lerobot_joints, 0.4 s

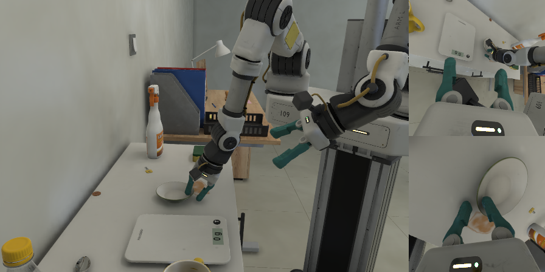R joints -21 58 -17 124 36 -13 -58, 385 -233 24, 24 -33 -91, 52 -75 41, 20. L joints -3 19 -3 136 -87 -47 -120, 407 37 249, 32 -73 -61, -70 -62 37, 72. Torso joints 740. Camera 919 363 464, -65 -69 -32, -73 68 3
{"right_j1.pos": -21.2, "right_j2.pos": 58.1, "right_j3.pos": -17.0, "right_j4.pos": 124.3, "right_j5.pos": 35.9, "right_j6.pos": -13.4, "right_j7.pos": -57.5, "right_grip.pos": 27, "left_j1.pos": -3.5, "left_j2.pos": 18.5, "left_j3.pos": -3.3, "left_j4.pos": 136.3, "left_j5.pos": -86.6, "left_j6.pos": -47.3, "left_j7.pos": -120.1, "left_grip.pos": 100, "t1.pos": 740.3}

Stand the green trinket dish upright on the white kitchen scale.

{"right_j1.pos": -34.2, "right_j2.pos": 57.5, "right_j3.pos": -14.5, "right_j4.pos": 129.7, "right_j5.pos": 48.9, "right_j6.pos": -15.4, "right_j7.pos": -56.4, "right_grip.pos": 27, "left_j1.pos": -3.4, "left_j2.pos": 18.8, "left_j3.pos": -3.3, "left_j4.pos": 136.2, "left_j5.pos": -86.4, "left_j6.pos": -47.4, "left_j7.pos": -120.4, "left_grip.pos": 100, "t1.pos": 741.6}
